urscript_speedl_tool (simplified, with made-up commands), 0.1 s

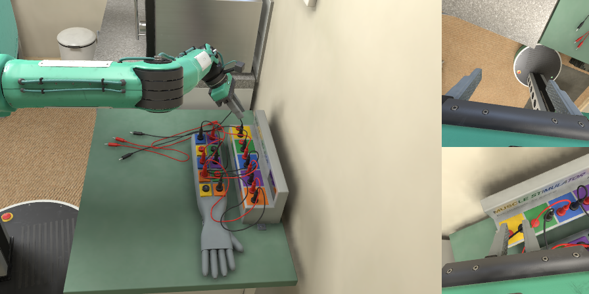R 134 768 1022, 62 78 -11, -15 -2 -99, 24. L -419 520 1312, 0 100 0, 30 0 -95, 110. Camera 931, 6 67 74, 100 -10 0

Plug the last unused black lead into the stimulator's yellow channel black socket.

right: speedl(in_tool([0.011, 0.025, 0.028, 0.00, 0.00, 0.00]), a=5)
right: rq_move(200)
left: speedl(in_tool([0.000, 0.000, 0.000, 0.00, 0.00, 0.00]), a=5)
left: rq_move(0)
